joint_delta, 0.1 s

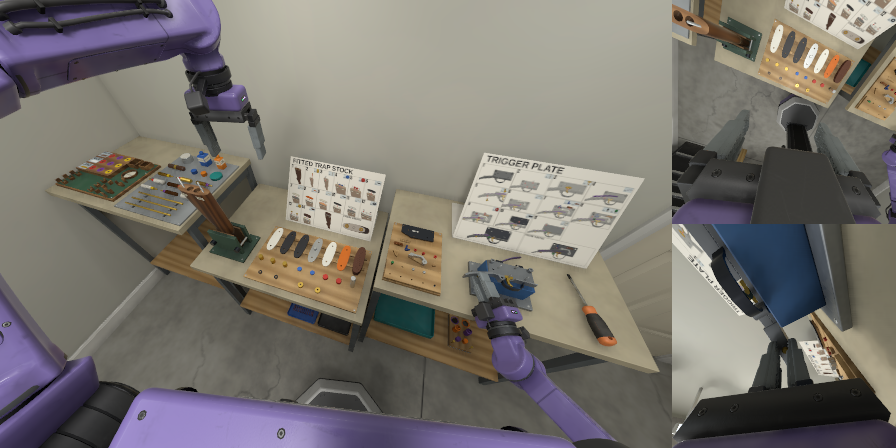R joints 132 126 5 119 89 -34 82, 455 -373 941, 100 8 0, -2 30 -95, 14. L joints 151 25 28 76 0 -106 52, 544 262 1257, 0 0 -100, 0 -100 0, 94. Torso joints 818. Base. Camera 126 7 1530, 64 6 -77, 9 -100 0

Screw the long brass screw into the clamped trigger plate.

R505504498499493502332501 L498499500498500500499500 B500500500
